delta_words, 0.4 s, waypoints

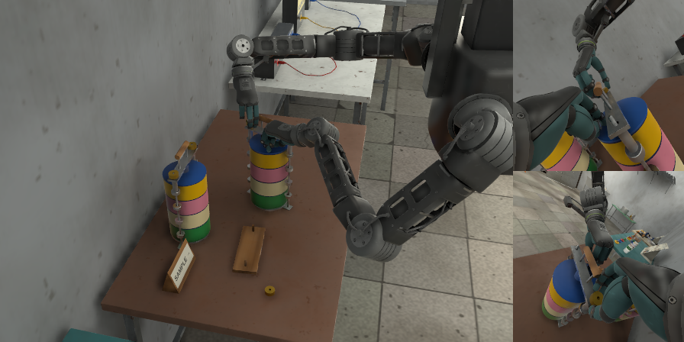R -26 848 1462, 0 100 1, 16 1 -99, 28, tips 15 25 124, 24 68 125, 6 68 125, -10 40 66. L 30 886 1371, -38 88 29, 71 48 -51, 0, tips 17 -53 118, 25 -54 127, 5 -40 118, -10 -43 57. Base. Camera 1125, -1 58 81, 100 1 0

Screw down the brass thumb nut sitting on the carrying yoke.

R right 1 down 1 away 1 tipnear 1 cw 1 close 9t500503500i500494500m500495500r500500500 L right 1 down 17 near 3 tipnear 2 tipright 1t501487492i495518492m499501499r500499497 B500500500
